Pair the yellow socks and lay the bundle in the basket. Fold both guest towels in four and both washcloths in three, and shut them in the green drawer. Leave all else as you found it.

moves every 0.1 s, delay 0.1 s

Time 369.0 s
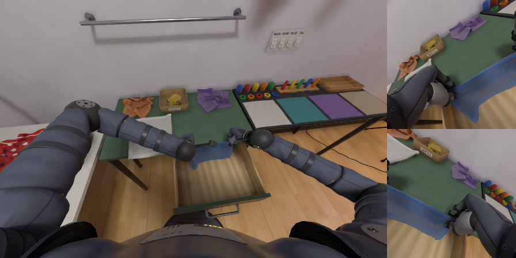C552 R545644337486599502485495599005t515533625i521553626m504553626r487548622l472549609e619594260 L496644329513599507516505401003t516466625i522449626m504448626r487453622l473451609e420567309 E500552

hold
hold
hold
hold
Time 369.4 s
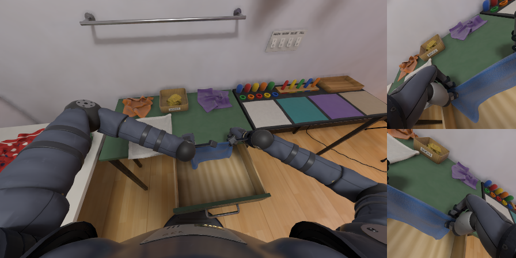C552 R545644336486599502485495599005t515533625i521553626m504553626r487548622l472549609e619594260 L496644329513599507516505401003t516466625i522449626m504448626r487453622l473451609e420567309 E500552

hold
hold
hold
hold
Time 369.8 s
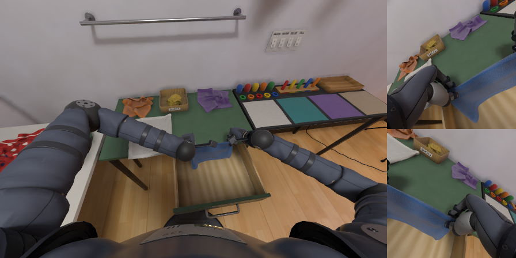C552 R545644336486599502485495599005t515533625i521553626m504553626r487548622l472549609e619594260 L496644329513599507516505401003t516466625i522449626m504448626r487453622l473451609e420567309 E500552

hold
hold
hold
hold
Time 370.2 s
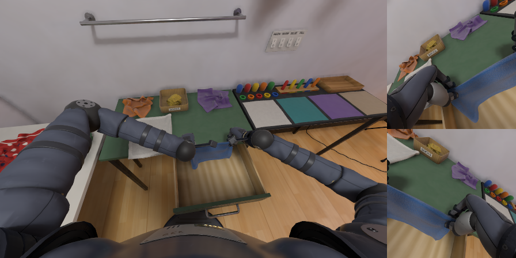C552 R545644336486599502485495599005t515533625i521553626m504553626r487548622l472549609e619594260 L496644329513599507516505401003t516466625i522449626m504448626r487453622l473451609e420567309 E500552

hold
hold
R501502500502500500500 L500502500502500500500
R501504500504500501500 L500504500504500501500
R501507500508500501500 L500506500508500502500
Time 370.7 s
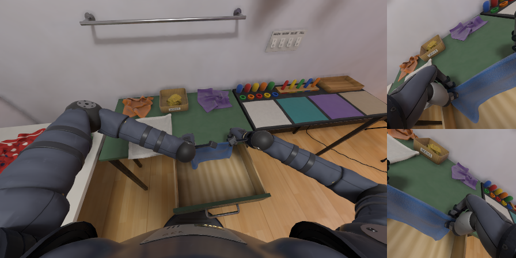C552 R545644336485599504485493599005t515533625i521553626m504553626r487548622l472549609e619594259 L496645329513599509516507401003t516466625i522449626m504447626r487453622l473451609e420568309 E500552

R501509500511500501500 L499508500511500502500
R501510499512500502500i498476489m501487494 L499510499512500502500e511510500
R501510500513500502500 L500510499513500502500e513513499
R501511500513500502500t504538482 L500510499513500502500e508521495
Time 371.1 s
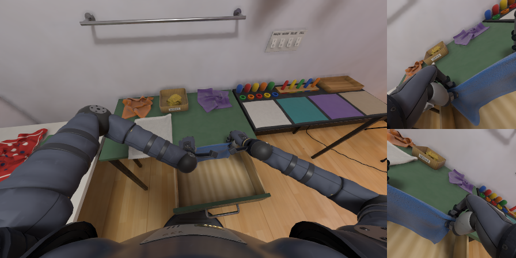C552 R545648337483596520485477596005t515534625i521554627m504554627r487548622l472549609e619597253 L496648329510596525515524404003t516465625i523448626m504447626r487453622l473451609e424572309 E500552

R501511499513500502500 L500511499513500502500e504527492
R500510499513500502500m500486493 L499511499513500502500e503529490
R500511499513501502500t504538482 L499511499513500502500e502529488
R500510499513501502500 L500510500513500502500e502527487
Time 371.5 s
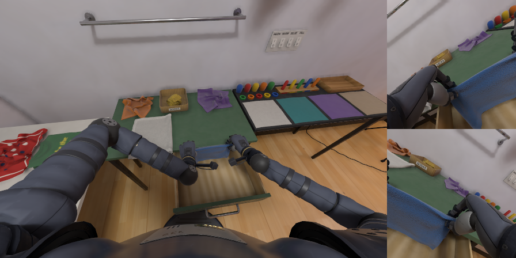C552 R545652338480590539486458590004t516535625i521554627m504555627r487548622l472549609e617603244 L496652329507590543514542410003t516465625i523448626m504447626r487453622l473451609e427582306 E500552

R500510499512500502500m501485492e482520474 L500509500512500502500e502525487
R500507500509500501500i497474488 L499508499509500501500e501519489
R500505500506500500500 L499505500506500501500e500513492
L500502500
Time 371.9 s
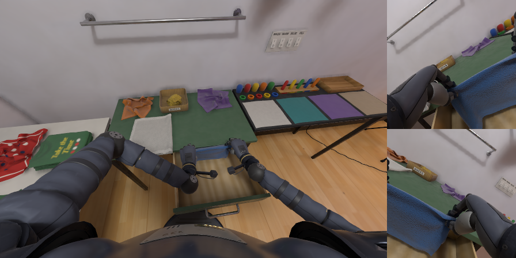C552 R545656338478582552488445582004t516535625i522554627m504555628r487548622l472549609e610612233 L496656330505582557513556418002t517464624i523447626m504446627r487453622l473451609e428593301 E500552

L500501500501500500500
R501499500
hold
hold
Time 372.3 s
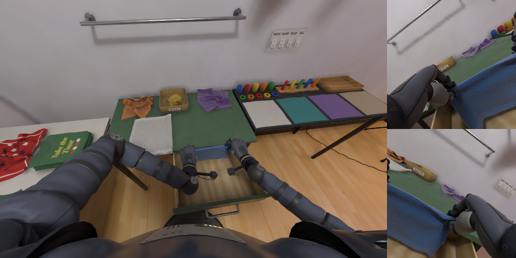C552 R545656338478582553487444582004t516535625i522554627m504555628r487548622l472549609e608613231 L496656330505581558513557419002t517464624i523447626m504446627r487453622l473451609e428595300 E500552

hold
hold
R500500500
hold
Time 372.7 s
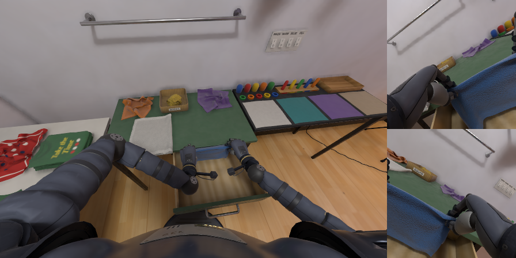C552 R545656338478582553487444582004t516535625i522554627m504555628r487548622l472549609e608613231 L496656330505581558513557419002t517464624i523447626m504446627r487453622l473451609e428595300 E500552

hold
hold
hold
R500503500501500500500 L499503500501500500500
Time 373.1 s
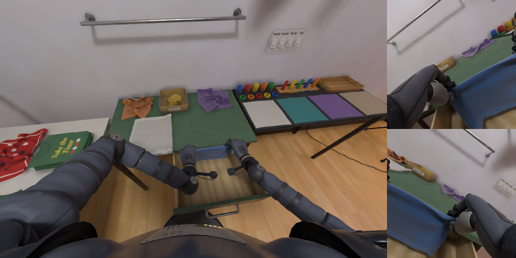C552 R545656338478582553487444582004t516535625i522554627m504555628r487548622l472549609e608613231 L496656330505581558513557419002t517464624i523447626m504446627r487453622l473451609e428595300 E500552

R500507501 L499507501e498509494
R500510499501500500500 L500510499e497513491
R501511496 L500512495e498513490
R502511487499500500500 L502511487499500500500e498515488
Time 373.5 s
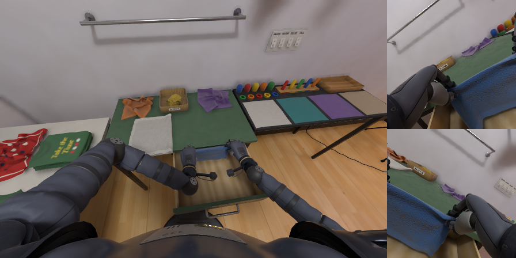C552 R545660337478581554487443581004t516535625i522554627m504555628r487548622l472549609e606615230 L496660330505581559513558419002t517464624i523447626m504446627r487453622l473451609e427598298 E500552

R504508479497500500500 L503508478497500500500e496518485
R504508477496500499500 L503508476496500499500
R503510478495500499500 L503510478495500499500
R503512480494500499500 L503512480494500499500
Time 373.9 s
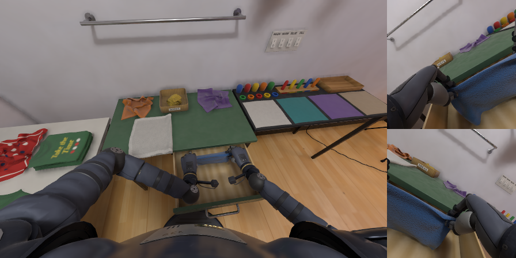C552 R546664329478584550487447584004t516535625i522554627m504555628r487548622l472549609e606614224 L497664321506584554513553416002t516464624i523447626m504446627r487453622l473451609e426605292 E500552

R503512481493500499500 L503512481494500499500
R503513482494500499500 L502513481494500499500
R503513482494500499500 L502513481493500499500e502506494
R503514481493500499500 L502513482493500499500
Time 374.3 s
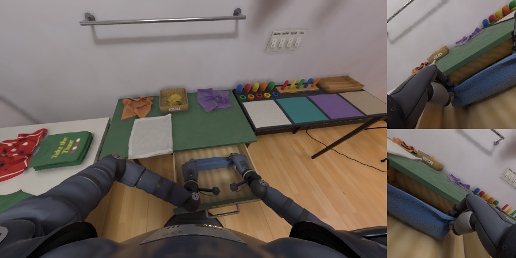C552 R547670320479589542486455588004t516535625i522554627m504555628r487548622l472549609e609611221 L499670312507588546514545412003t516465624i523448626m504447626r487453622l473451609e427609288 E500552

R503514483493500499500 L503514483493501499500e499510489
R503514485494500499500 L503514485494501499500e496513484
R502513486494500499500 L501513487495500499500
R501509490495500499500 L500510490496500500500
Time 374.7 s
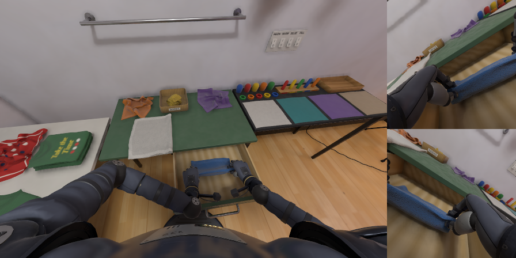C552 R549676312481593533486464592004t516534625i522553627m504554627r487548622l472549609e611609220 L500676305509592537514536408003t516465625i523448626m504447626r487453622l473451609e427613284 E500552

R501505495 L500506494497500500500
R501503498499500500500
hold
hold
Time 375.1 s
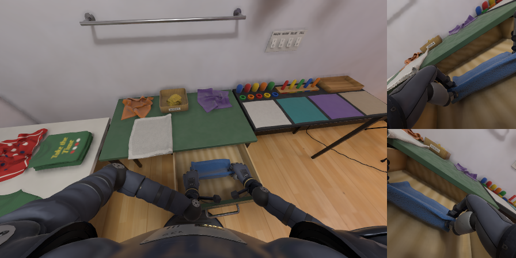C552 R549679310481594529486468594004t516534625i522553626m504554627r487548622l472549609e612608220 L500679302509594534514533407003t516465625i523448626m504447626r487453622l473451609e427615282 E500552

hold
R501500497498500499500 L500500497498500500500
R502500494496500499500 L501500494496500499500
R502499491495500499500 L501500491495500499500
R502500489495500499500 L500500489494500499500
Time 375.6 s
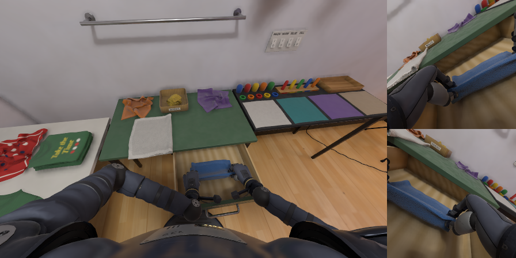C552 R549679308482595526485472595004t516534625i522553626m504554627r487548622l472549609e613607221 L501679300510595531515529405003t516465625i523448626m504447626r487453622l473451609e426615281 E500552

R502500489494500499500e510490508 L501500488494500499500
R502500489493500499500t504539481e511489509 L501500488494500499500
R503500491494500499500e508491506 L501500490495500499500
R502500493496500500500e505494504 L500501493496500500500
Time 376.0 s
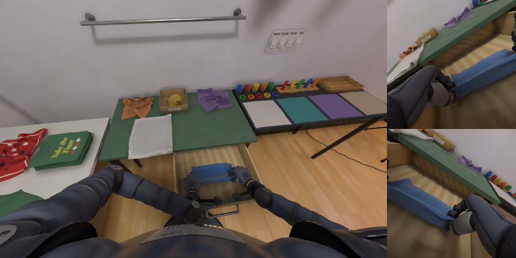C552 R550679303483597517485480597004t516534625i522552626m504554627r487548622l472549609e617603224 L501679295511597522515520403003t516465625i523448626m504447626r487453622l473451609e425615280 E500552

R501500496498500500500
L499500498499500500500
R501500500
hold
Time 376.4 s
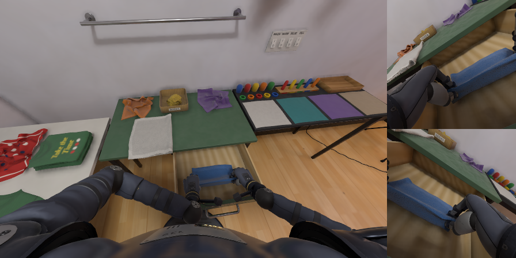C552 R550679301483598514485483597004t516534625i522552626m504554627r487548622l472549609e619601224 L502679293511597519515517403003t516465625i523448626m504447626r487453622l473451609e425616280 E500552

hold
R501503498 L500503498
R502507496499500499500 L500507495499500500500
R502508495 L500508494
R501508494 L500508494
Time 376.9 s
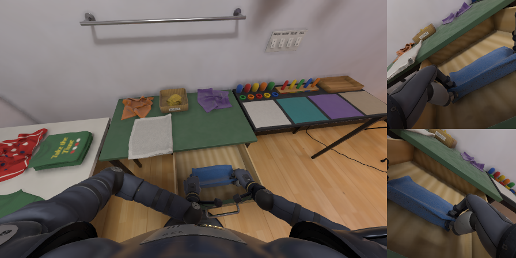C552 R551681300484598514485484598004t516534625i522552626m504554627r487548622l472549609e618602224 L502681292511598518515516403003t516465625i523448626m504447626r487453622l473451609e425616279 E500552

R501508494 L500508494499500500500
R502507495499500500500 L500507494e503501499
R502504497 L500504497
R501502499
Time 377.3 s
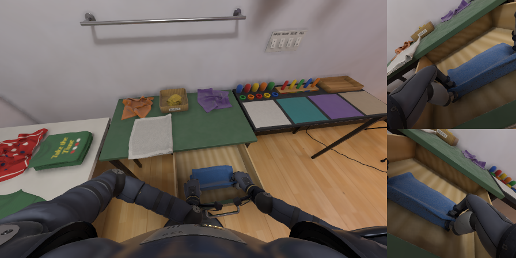C552 R551684297484598513485485598004t516534625i522552626m504554627r487548622l472549609e617603222 L502684290512598518515516402003t516465625i523448626m504447626r487453622l473451609e426618278 E500552

L499501500
hold
Rt504538482i497477489 Lt503464483i496523489
Rt502527489i498488495m500495496r500506501l498506502 L499499500t502476490i497512495m500503497r499493501l498494501
R501499500t500503498i499507500m500510499r499516501l498516502 Lt499499498i499493499m500489499r499483501l498485502
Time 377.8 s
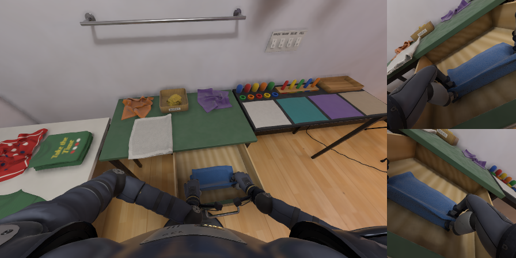C552 R551685297484598513485485598004t515534625i521552626m504554627r487548622l472549609e617603222 L502684289512598517515516402003t516465625i522448626m504447626r487453622l473451609e427618278 E500552

R501498500t499485500i500520500m500519499r500524500l500523501 L499498499t499516500i499480500m500479500r500473501l500474500
R501497499t499482500i499520499r500518500l502522499 L499498499t499519500i500480499m501483499r500482500
R500497499t499482499i500519498m500514499r502508498l502513498 L500498499t499518500i500481498m501487500r501492499
R499497499t500493499i500507498m500506499r501506499l501506499 L501497499t500506500i500492499m500495500r501495499l501495499
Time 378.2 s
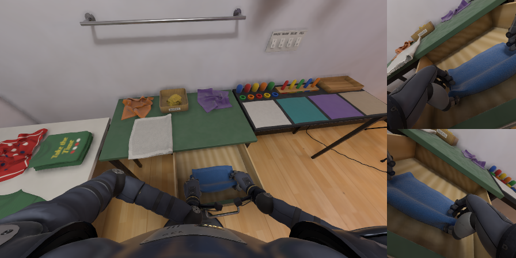C552 R552684297484598513485485598036t515521625i521572626m504572626r487571623l472574610e618602222 L502684289511598517515516402036t515480624i521429626m504428625r487428623l472426610e426617278 E500552

R500498499t500499500i500501500 Li500498500
R500499499t500502500 L500498499t500498500
hold
Rt500501500 Lt500499500
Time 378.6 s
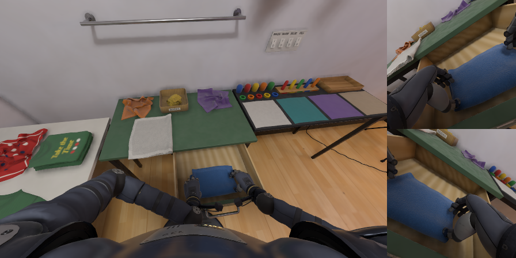C552 R552683297484598513485485598043t515517624i521576626m504576625r488576622l472578610e618601221 L502683289511598517515516402043t515482624i521424625m504425625r488424622l473423609e426617278 E500552

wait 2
R500493500 L500493500
R500484500 L499485500
R501477500 L499477501
R501472501 L498472502e496493510
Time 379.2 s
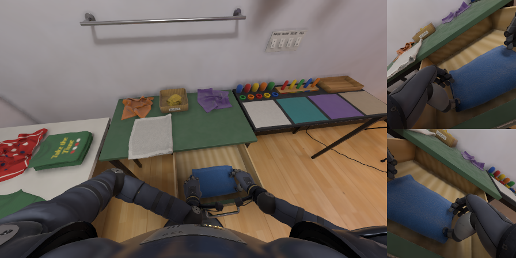C552 R551680297484598513485485598042t515518624i521575626m504576625r488576622l472578610e620600222 L502679289511598517515516402042t515482624i521424625m504425625r488424622l473423609e425617278 E500552

R500470504499500500500 L497470504e495490512
R500469508 L496470506499500500500e493490511
R499470511 L494470509e491489511
R498472512499500500500 L493472511499500500500e490488510
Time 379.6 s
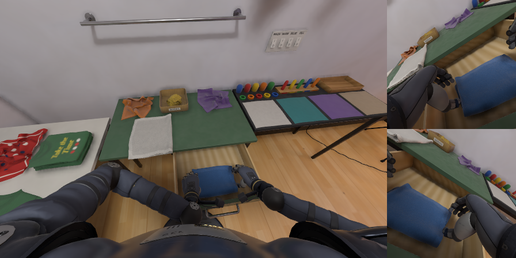C552 R552666298484598512485486598042t515518624i521575626m504576625r488576622l472578610e625592226 L501666290512598517515515402042t515482624i521424625m504425625r488424622l473423609e423613282 E500552

R499477511 L494478510e492489508
R499484509 L495485508
R499492505 L497492505
L499497502
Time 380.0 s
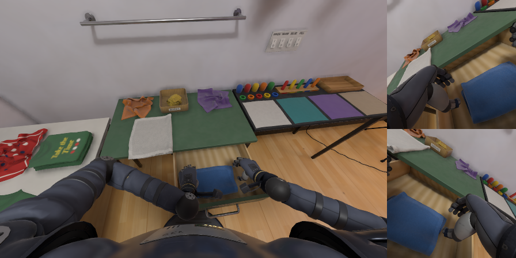C552 R551656303484598511485487598042t515518624i521575626m504576625r488576622l472578610e627588231 L498656295512598516515514402042t515482624i521424625m504425625r488424622l473423609e419608286 E500552

R500499500
hold
hold
R499499501 L499498501
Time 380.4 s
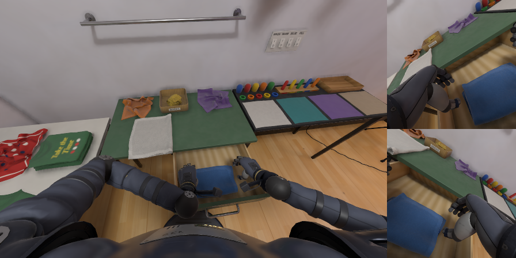C552 R551656303484598511485487598042t515518624i521575626m504576625r488576622l472578610e627588231 L498656295512598516515514402042t515482624i521424625m504425625r488424622l473423609e419608286 E500552

R498496503 L498496502
R496492505 L496492505
R494488507 L494488508
R492483511 L491483511
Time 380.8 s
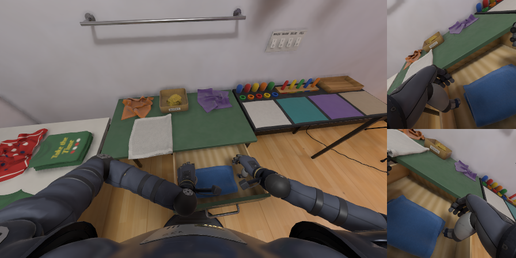C552 R550653305484598511485487598042t515518624i521575626m504576625r488576622l472578610e627589232 L496653297512598516515514402042t515482624i521424625m504425625r488424622l473423609e418607287 E500552

R489480513 L489480513e488486508
R485478516 L486478516e484482509
R483477518 L483478518e480481507
R481481519 L481482519
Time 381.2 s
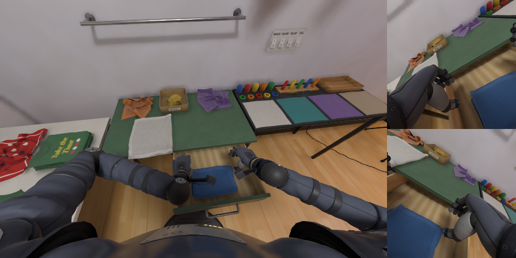C552 R544644312484598511485486598042t515518624i521575626m504576625r488576622l472578610e625592238 L491644303512598516515514402042t515482624i521424625m504425625r488424622l473423609e412601290 E500552

R478487519e482520525 L479487519
R476493519499500500500 L477492520499500500500
R474496520 L475496520
R472497519499500500500 L472497519499500500500
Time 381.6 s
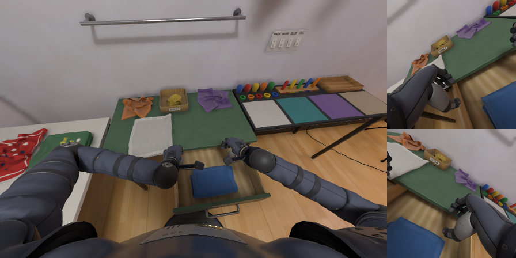C552 R535639320484598510485488598042t515518624i521575626m504576625r488576622l472578610e617601248 L481639312512598515515513402042t515482624i521424625m504425625r488424622l473423609e401593290 E500552

R470497518499500499500 L470497518498500500500e469478488
R468497518499500499500 L469498518e470477487
R466498518499500500500 L468498518499500499500e471479483
R466498518499500500500 L467498518e472479481
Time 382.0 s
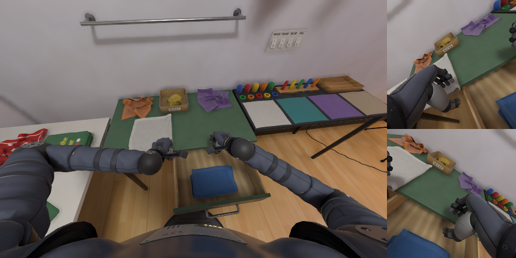C552 R519638329485599508485490598042t515518624i521575626m504576625r488576622l472578610e599612263 L466638321512598513515511402042t515482624i521424625m504425625r488424622l473423609e384581282 E500552

R465498518499500500500 L467498518499500500500
R465498518499500500500 L467499518
R465499517499500500500 L467499518499500500500
R465499518499500500500 L467499518498500500500
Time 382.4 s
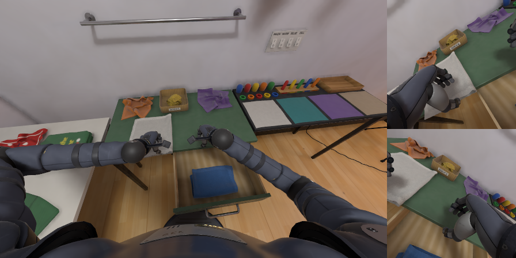C552 R505637336485599506484492598042t515518624i521575626m504576625r488576622l472578610e587615272 L453637328512599511515510402042t515482624i521424625m504425625r488424622l473423609e376575276 E500552

R465499518499500500500e466498522 L468499519
R467500518 L469499519
R469500519499501500500 L470500519499500499500
R468502519 L470502520
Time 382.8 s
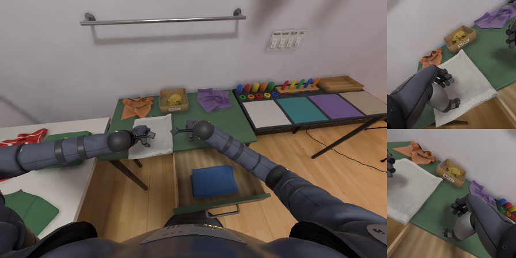C552 R490637344486599504485494599042t515518624i521575626m504576625r488576622l472578610e572615281 L439637336513599509515507401042t515482624i521424625m504425625r488424622l473423609e370569268 E500552

R467504519 L469504520
R467507520 L469507520e497493496
R468509521500500500500 L469510521
R469511521 L470512521499499500500
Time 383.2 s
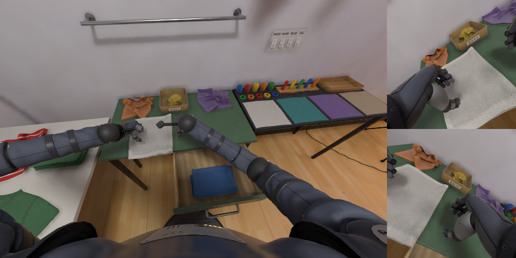C552 R473640354486599503485495599042t515518624i521575626m504576625r488576622l472578610e553611288 L423640346513599509515507401042t515482624i521424625m504425625r488424622l473423609e367565264 E500552

R470513519e473484513 L472514520
R473515517e480479517 L476514518
R478515517500500501500e482478517 L480515516
R484515514e484482512 L486515514
